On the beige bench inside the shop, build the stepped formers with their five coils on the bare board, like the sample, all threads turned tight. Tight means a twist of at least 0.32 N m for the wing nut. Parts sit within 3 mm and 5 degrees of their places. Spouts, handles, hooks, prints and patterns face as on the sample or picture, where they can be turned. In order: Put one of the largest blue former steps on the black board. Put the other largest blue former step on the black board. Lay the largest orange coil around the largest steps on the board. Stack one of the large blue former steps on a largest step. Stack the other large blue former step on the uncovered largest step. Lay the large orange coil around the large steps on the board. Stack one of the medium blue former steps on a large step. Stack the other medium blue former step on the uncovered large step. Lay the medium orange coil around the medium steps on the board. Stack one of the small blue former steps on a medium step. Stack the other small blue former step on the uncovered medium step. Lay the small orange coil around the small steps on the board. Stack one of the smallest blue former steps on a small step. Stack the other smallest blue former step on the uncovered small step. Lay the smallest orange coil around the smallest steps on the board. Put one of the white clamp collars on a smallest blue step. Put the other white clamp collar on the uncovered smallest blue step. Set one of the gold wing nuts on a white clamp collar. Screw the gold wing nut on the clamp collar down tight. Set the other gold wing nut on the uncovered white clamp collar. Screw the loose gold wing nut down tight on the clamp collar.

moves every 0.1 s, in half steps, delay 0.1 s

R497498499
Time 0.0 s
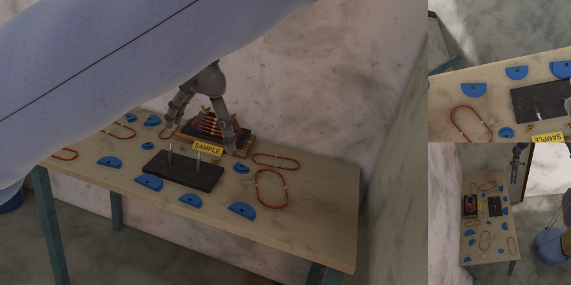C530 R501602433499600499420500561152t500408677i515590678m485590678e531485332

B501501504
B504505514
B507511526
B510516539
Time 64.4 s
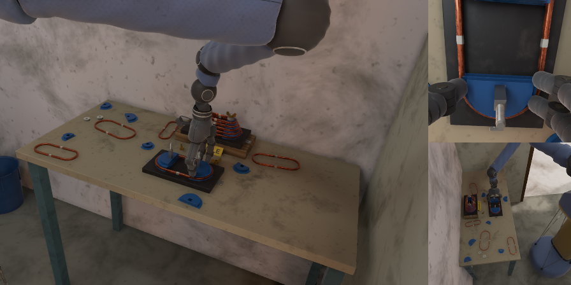C530 R502662488500600500537500593071t500452676i515546678m485545678e533523399

R497480499t500495500i500505500m500505500
R497478499
R497478499i500502500m500503500
R499484498
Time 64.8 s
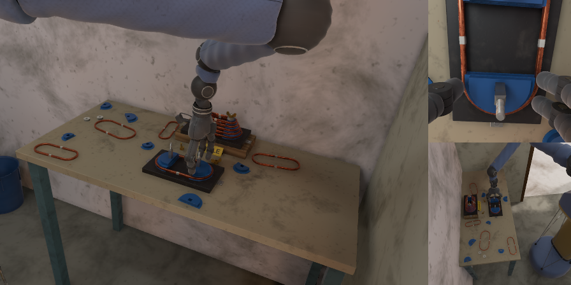C530 R501659488500600500537500593080t500448676i515551678m485550678e534522398

hold
hold
hold
R496496497t500498501i500502501m500503501
Rt500488503i500512502m500512502
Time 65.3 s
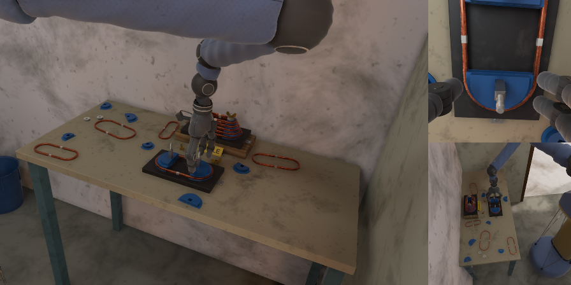C530 R501658488500600500537500593082t500447676i515552678m485551678e534522397

Rt500478503i500519502m500520502
Rt500470500i500531500m500531500
Rt500476498i500528498m500528498
Rt500487498
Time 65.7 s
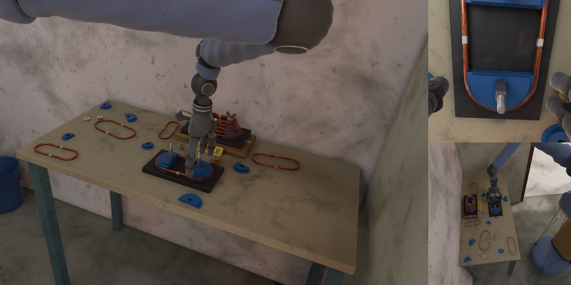C530 R501657488500600500537500593126t500424680i515572681m485573681e534522397

Rt500492498
Rt500495498
Rt500498499
R497486499t500509500i500492500m500492500
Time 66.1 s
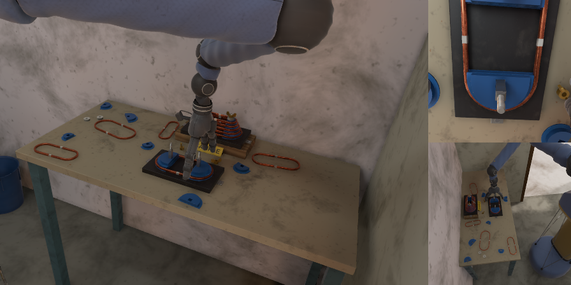C530 R501658488500600500537500593152t500408677i515590678m485590678e534522397

R497468499t500513501i500488500m500488500
R493444504500490500500t500512500i500490499m500489499
R482422514500472500500t500509499i500491499m500490499
R464420530500452500500t500506499i500490499m500489499e499490523
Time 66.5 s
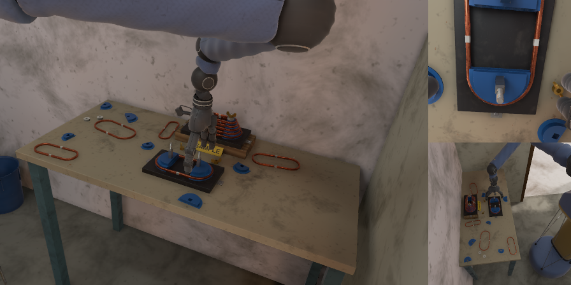C530 R501651488500600501534500594136t500420677i515579679m485579679e534520395

R445438550499432498500t500505500i500489500m500488500e495498555
R429464567499420498500t500506500i500488500m500488500e489506583
R421488573499414498500t500507500i500488500m500487500e483514597
R419506574499412498500t500508500i500488500m500488500e478514604
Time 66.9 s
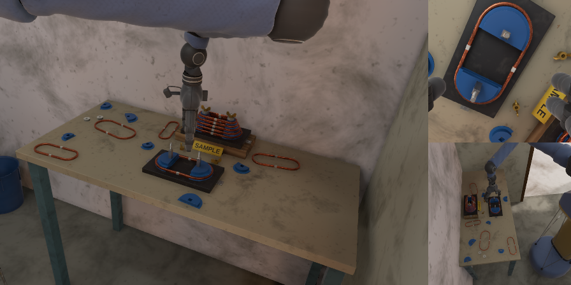C530 R490638499500600501487499599115t500428677i515566678m485565678e533520405

R419518574499412498500t500508500i500488500m500488500
R421522573500414500500t500509500i500488500m500488497
R421526573500412500500t500509500i500488494m500488492
R420528572502412499500t500509500i500488489m500487486
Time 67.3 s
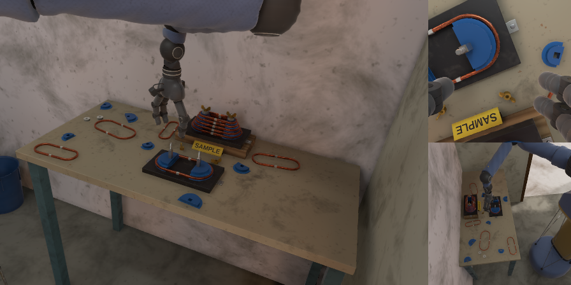C530 R473642516500600500428500569090t500438677i515551678m485549677e527523429

R420528572502412499500t500509500i500487484m500487486e453518599
R421528573502414499500t500510498i500489488m500489490e449514597
R419526574502414499500t500512491i500490493m500490496e446512594
R422528571502412499500t500512486i500490498m500491499e442512592
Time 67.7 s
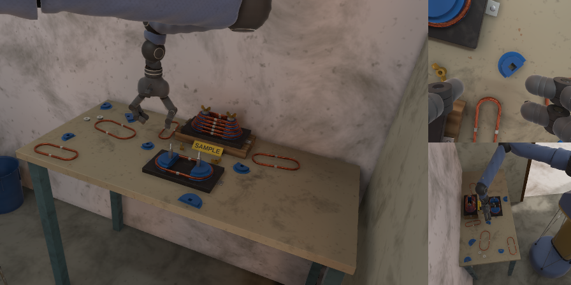C530 R456649532500600500400500508061t500450676i515534662m485532661e516527452

R423526572502412499500t500512485i500488499m500489500
R423530572502412499500t500510491i500495500m500495500
R423532572502414499500t500508496i500495500m500495500
R429534562502426499500t500506499i500497500
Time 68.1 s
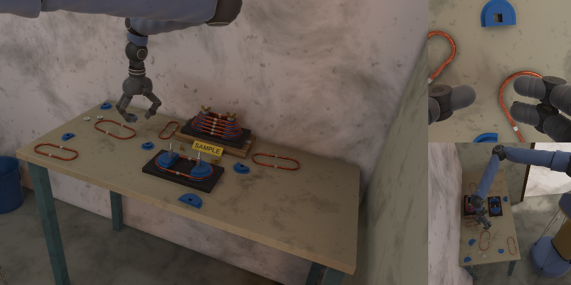C530 R441656547500600499413500451036t500464661i515523660m485522661e502530472

R438534553503448501500t500505500e438512562
R457530539503470501500t500506500e450514547
R475522522502488499500t500507500
R488514507t500506500
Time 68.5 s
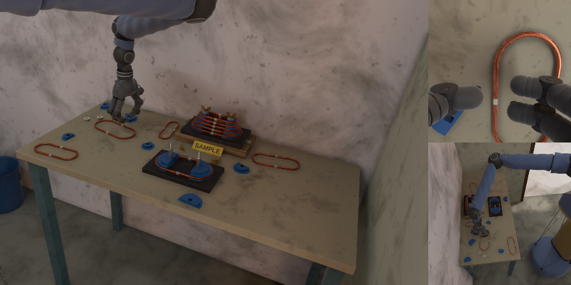C530 R426665562500600499447500415024t500473659i515520660m485519660e488532486

Rt500501499i500499499m500499499
Rt500502498i500497499m500497499
Rt500502500i500499500m500501500
R497498499i500501500m500501500
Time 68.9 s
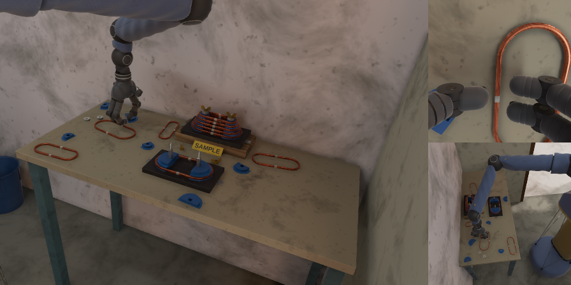C530 R424667563500600500448500414018t500478658i515518659m485518660e486534487

R488504504t500501501i500501501
R474516511
R470524511
R481528508
